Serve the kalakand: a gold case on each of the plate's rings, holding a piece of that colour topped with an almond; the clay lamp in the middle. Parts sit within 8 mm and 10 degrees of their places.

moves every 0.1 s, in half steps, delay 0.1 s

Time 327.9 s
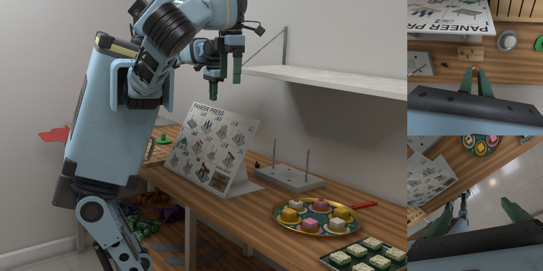C514 R521537576501600500526500404110e481501512 L508574716501600500462500592014e459540772

L407462443501512503500e494464498
L414472447499512502500
L437482461497508501500
L462490475499504502500
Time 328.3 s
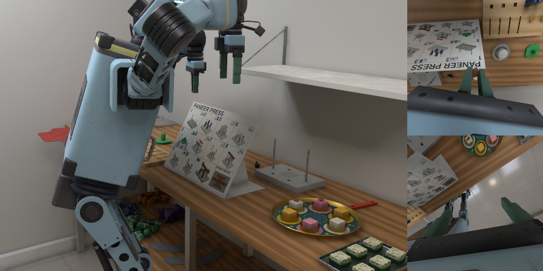C514 R521537576501600500526500404110e481501512 L490567705501600500469500595014e458533772

L483496486499502502500
hold
hold
L500500500
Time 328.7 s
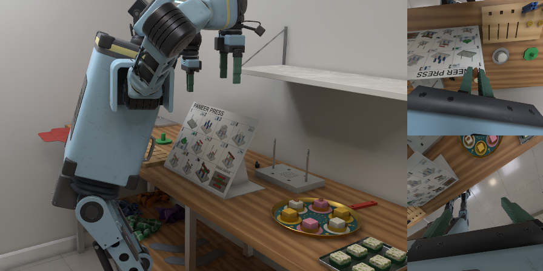C514 R521537576501600500526500404110e481501512 L488567703500600500470500595014e459533771

hold
B500498500
B499495500
B499491500
B498487499
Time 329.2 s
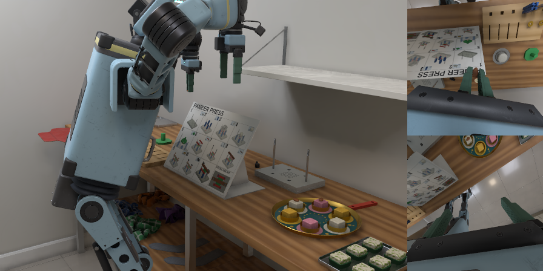C514 R521537574501600500526499403110e482501510 L488567700500600500470500595014e459533769

B498483499
B497480500
B497477500
B496475499
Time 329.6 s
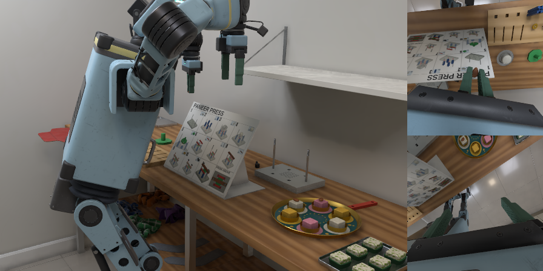C514 R522537566501600500526500403110e482501501 L489567692500600500470500595014e460533760

B496472499
B496469499
B495467499
B495466499
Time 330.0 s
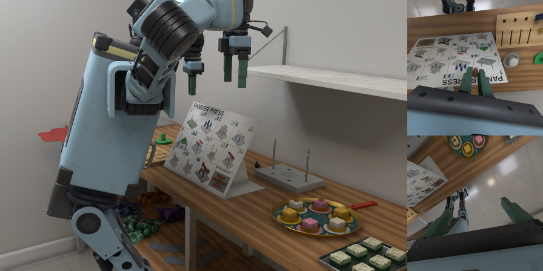C514 R524537552501600500526500403110e484501488 L491567679500600500471500596014e462533747

B495464499
B495463499
B495462499
B494462499
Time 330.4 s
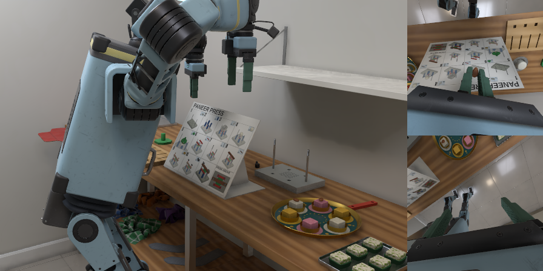C514 R526537533501600500525500403110e485501471 L494567660500600500471500596014e465533731

B494462499
B495463499
B495463499
B495465498
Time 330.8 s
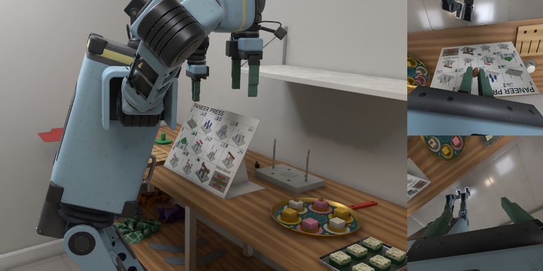C514 R527537518501600500525500403110e487501454 L496567645500600500471500596014e467533714

B495465499
B495467499
B496469499
B496473499
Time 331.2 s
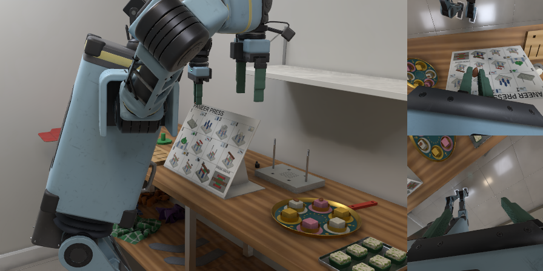C514 R529537503501600500525500403110e488501439 L498566630500600500472500596014e469533699

B496475499
B497478499
B498481500
B498484500
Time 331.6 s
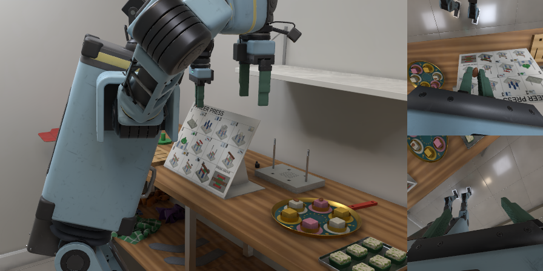C514 R530537492501600500525500403110e489501429 L499566619500600500472500596014e471533689

B498487500
B499491499
B499495500
hold
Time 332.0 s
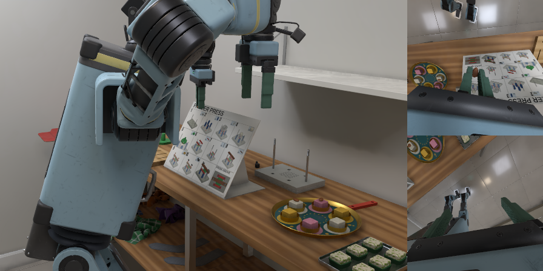C514 R530538488501600500525500403110e489501425 L500567615500600500472500596014e471533684

hold
hold
hold
hold
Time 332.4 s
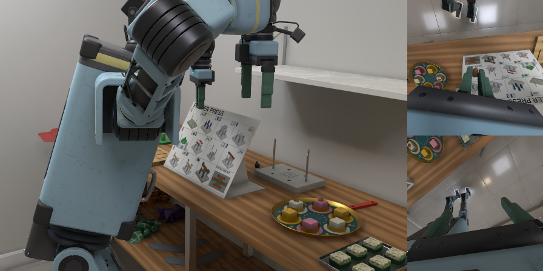C514 R530537489501600500525500403110e489501425 L499567616500600500472500596014e471533685

L509508492
L521520486500502500500
L542536474500504500500
L561550461498504499500
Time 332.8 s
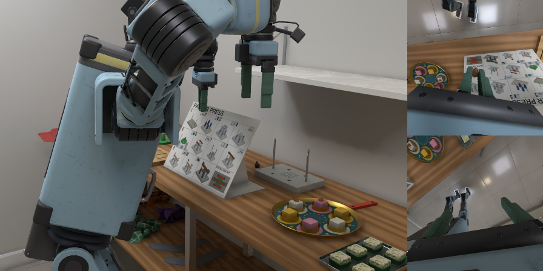C514 R530537489501600500525500403110e489501425 L506573611500600500474500596014e477535682

L572560452498506499500
L577566449500508500500
L580570448501506498500e563530449
L580568448499506497500e556528449
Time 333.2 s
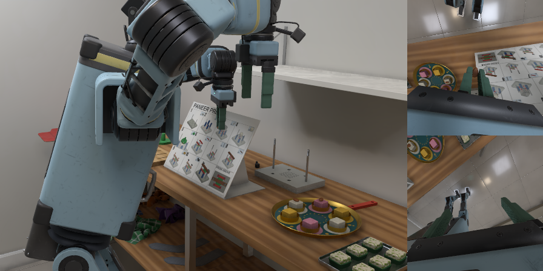C514 R530537489501600500525500403110e489501425 L521586602499600501478499597014e491542672

L580568448499506497500
L582570446498506499500
L582568446499506497500
L580570448499508497500
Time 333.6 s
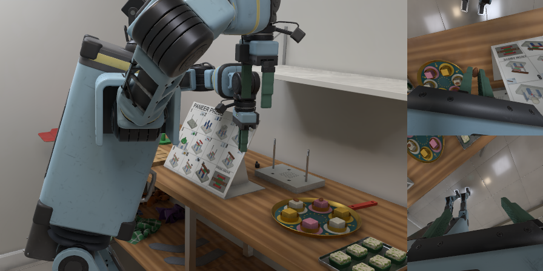C514 R530537489501600500525500403110e489501425 L538601591499600500482500598014e503550659

L580568446499508497500
L582568446500506500500
L582570446500506500500
L580572448499506497500e527530414
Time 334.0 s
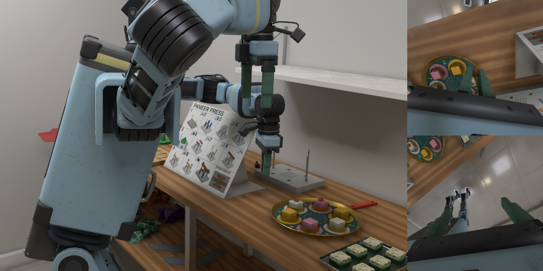C514 R530537489501600500525500403110e489501425 L556617579499600500488499599014e511558641

L572570454499506497500e520528416
L561564461
L542552474499502497500
L523534486499502497500
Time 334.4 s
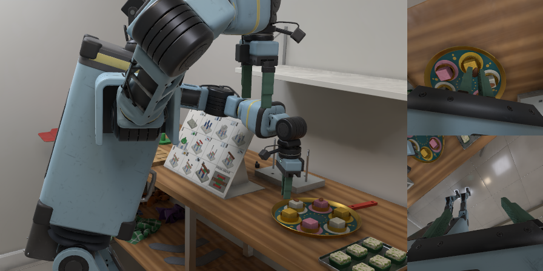C514 R530538488501600500525500403110e489501425 L569631571500600500491500600014e514564625

L510516495
L503504499
hold
hold
L503510499
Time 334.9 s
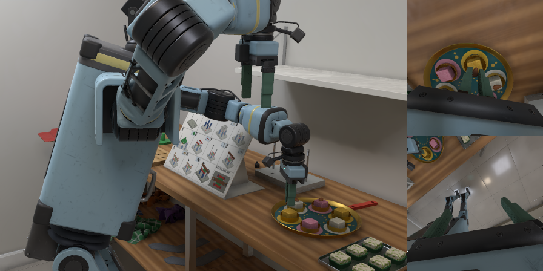C514 R530537489501600500525500403110e489501425 L570633570500600500491500600014e514565623

L504520499
L503524499
L501520498
hold
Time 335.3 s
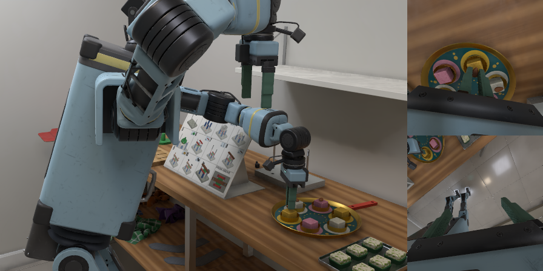C514 R530537489501600500525500403110e489501425 L570637570500600500491500600014e514568621

L500502500
hold
hold
L499500502500500500510
hold
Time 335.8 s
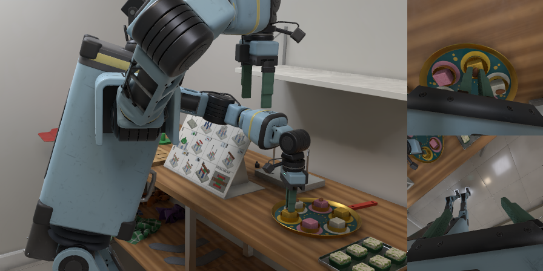C514 R530537489501600500525500403110e489501425 L570637570500600500491500600018e514568621

hold
hold
L500492500
L500476500
L489450509500496500500
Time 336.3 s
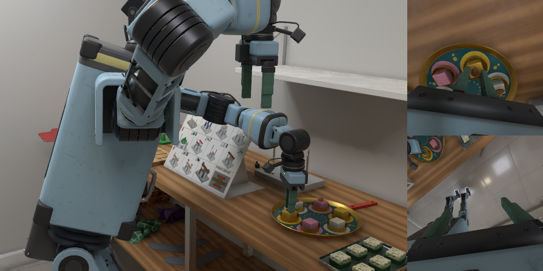C514 R530537489501600500525500403110e489501425 L570636570500600500491500600024e514567622

L469426526502488501500e498458558
L449414542502482501500e490452583
L432412554500478500500e480454594
L426414560499476502500
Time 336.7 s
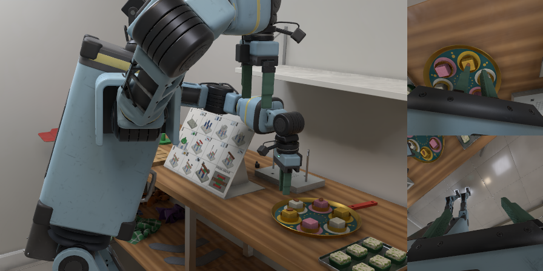C514 R530537489501600500525500403110e489501425 L560617578501600500479500598024e512557639

L423416564499474502500
L421418563501474503500
L421416563501474503500
L421418563499474502500
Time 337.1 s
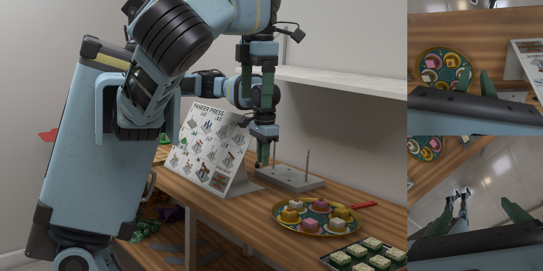C514 R530537489501600500525500403110e489501425 L543599591501600500460500592024e503549658

L421420563500474500500e446456569
L421418563502472501500e441450565
L421418563501472503500
L424420560501474503500
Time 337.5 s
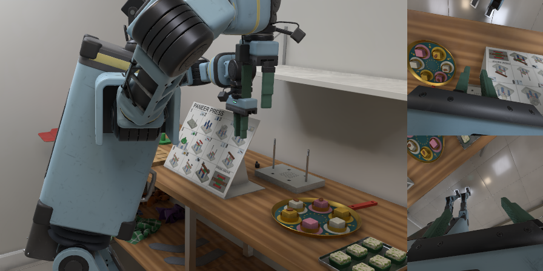C514 R530537489501600500525500403110e489501425 L526580605501600500442500582024e490539672

L427426557499476502500
L441438546499480502500e438454537
L458456533501486503500e453456523
L477476518e473476512
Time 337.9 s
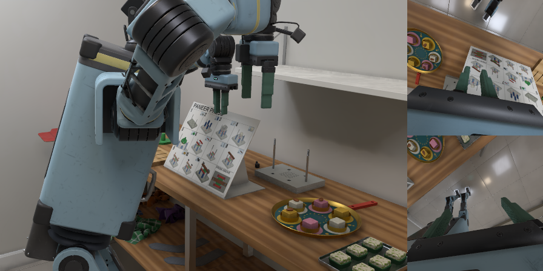C514 R530537489501600500525500403110e489501425 L514568614501600500432501573024e477531681

L494492506499498502500
hold
hold
hold
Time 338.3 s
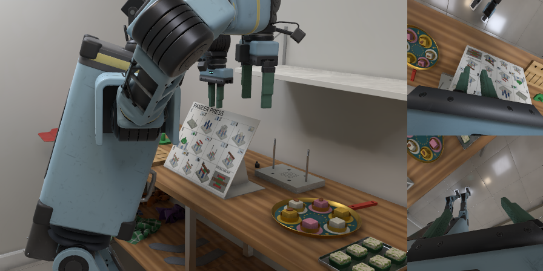C514 R530537489501600500525500403110e489501425 L512566616500600500430500572024e476530681

B500501500
B500503499
B499506498
B499510498
L497500501 B499513497
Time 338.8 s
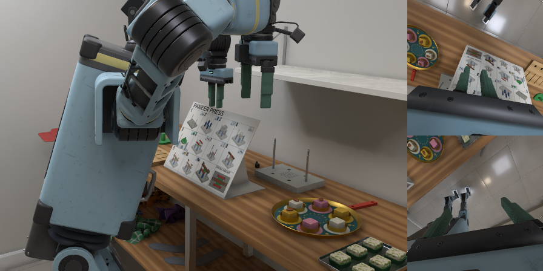C514 R530538490501600500524500403110e488501427 L512566617500600500431500572024e476530683

B498516496
B498519495
B498521495
B497524494
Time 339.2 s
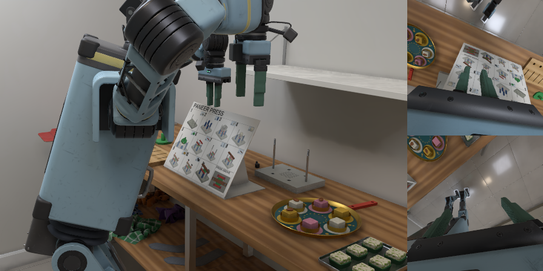C514 R526537496501600500523500403110e484501434 L510566623500600500432500573024e475530690

B497527494
B497529493
B496531493
B496533492
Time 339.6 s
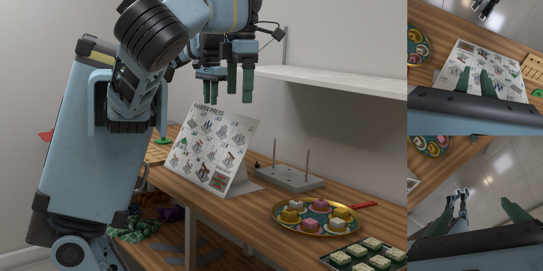C514 R520537507501600500521500402110e477501445 L507566635500600500433500575024e473530702

B496535491
B497535491
B496537491
B496538491
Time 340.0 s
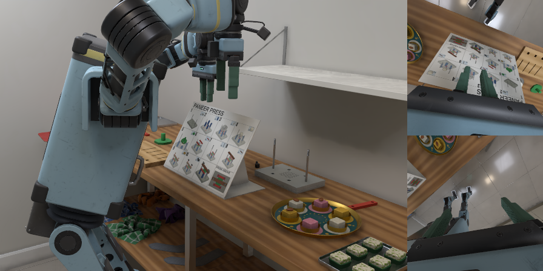C514 R514537520501600500518500402110e468501459 L504566648500600500435500576024e472530715

B496538491
B496539491
B496539491
B496538490
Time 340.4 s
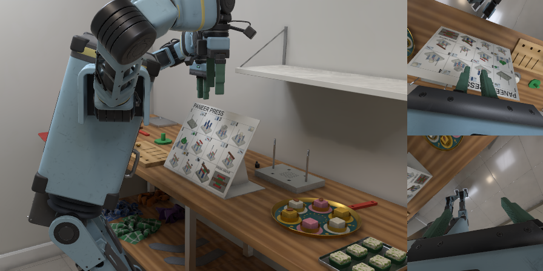C514 R507537532501600500516500401110e460501474 L501566660500600500437500578024e471530731

B496537490
B496537491
B496537492
B496534492
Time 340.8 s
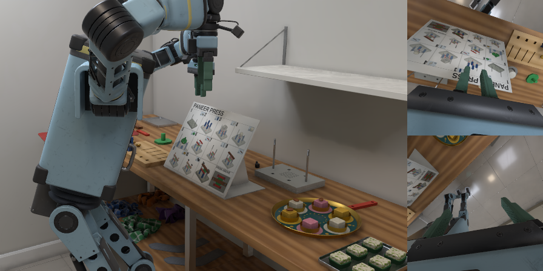C514 R501537546501600500513500401110e452501489 L498566674500600500440500580024e470530745

B497532492
B497531492
B497529493
B497527493
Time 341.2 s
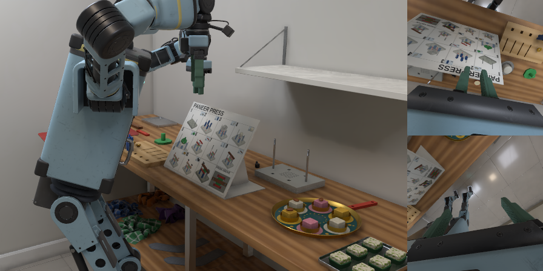C514 R496537559501600500510500401110e446501502 L496566687500600500442500581024e470530758

B497525494
B497522495
B498519496
B499516496
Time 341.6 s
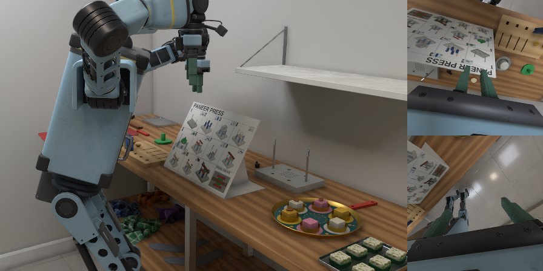C514 R493537567501600500509500400110e442501512 L495566695500600500443500582024e470530766

B499513496
B499510497
B499507499
hold
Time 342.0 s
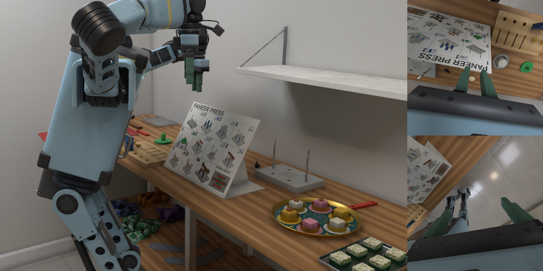C514 R491537571501600500508500400110e440501516 L495566700500600500444500583024e470530771

hold
hold
hold
hold
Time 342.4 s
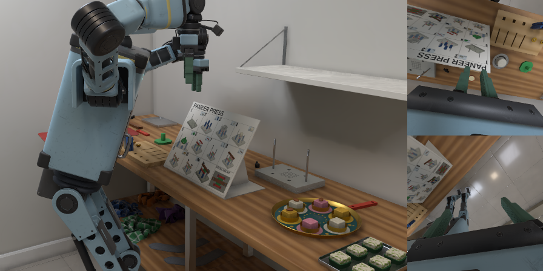C514 R491538571501600500508500400110e440501516 L495566700500600500444500583024e470530771

hold
L502506513
L506512527
L513524552
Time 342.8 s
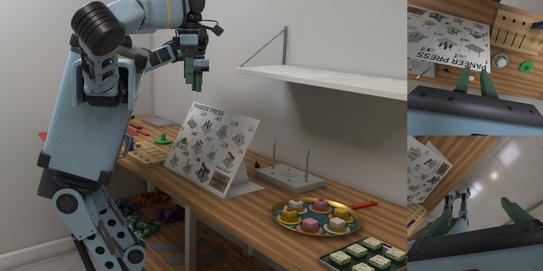C514 R491537572501600500508500400110e440501516 L495567702500600500444500583024e468531773

L521534574
L536546583
L552554575
L568566549500500500500e491528510
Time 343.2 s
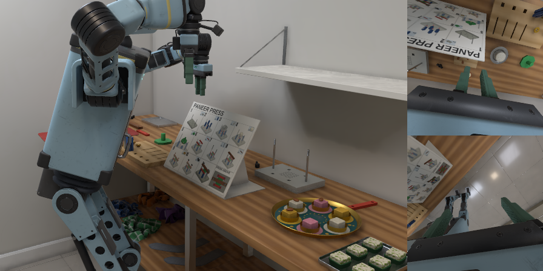C514 R491537572501600500508500400110e440501516 L501575718500600500444500583024e459540781

L578574519
L575584495
L569594482500498500500
L557600478
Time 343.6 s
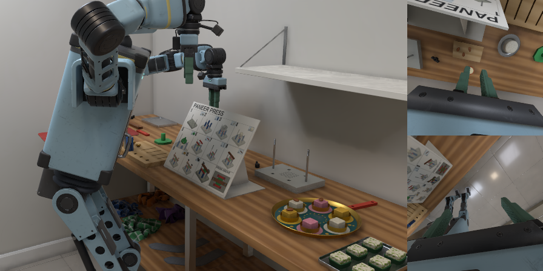C514 R491538572501600500508500400110e440501516 L519595721499600500443499582024e466547777

L545604479499500497500e531538474
L533610481e526540477
L526610485e519544479
L516604488e514544481
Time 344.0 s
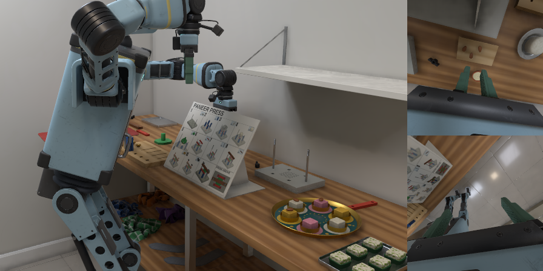C514 R491538572501600500508500400110e440501516 L526619718499600500443500582024e472556772

L511592493
L504570495
L501540496
L501520498
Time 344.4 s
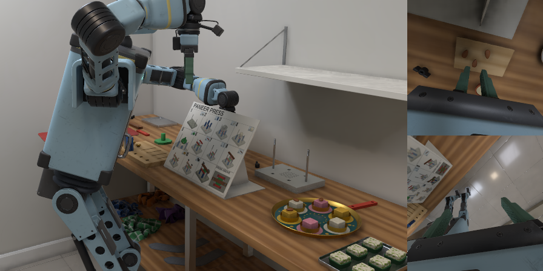C514 R491537572501600500508500400110e440501516 L528634717500600500443500582024e473563769

hold
hold
hold
L498510499500498500500
L498522499
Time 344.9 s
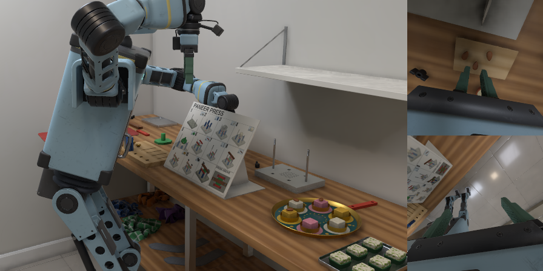C514 R491537572501600500508500400110e440501516 L528636717500600500443500582024e473564769

L498532499
L498530499
L498524499
L500516500
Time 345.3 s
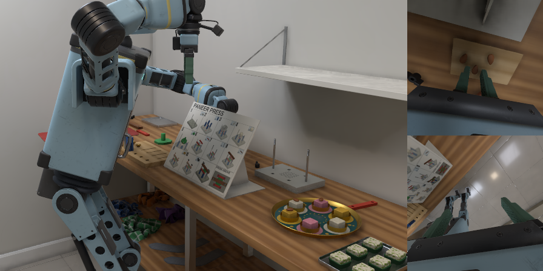C514 R491537572501600500508500400110e440501516 L527643717500600500443500582024e473567768

L501510498
L501504498500500500497
L500502500
L500500500500500500497
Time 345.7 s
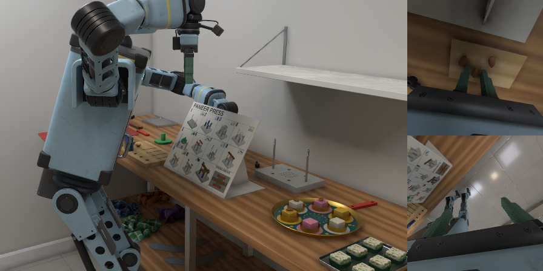C514 R491537572501600500508500400110e440501516 L527644717500600500443500582021e473567768

L500500500
L500500500500500500497
hold
L500500500500500500497
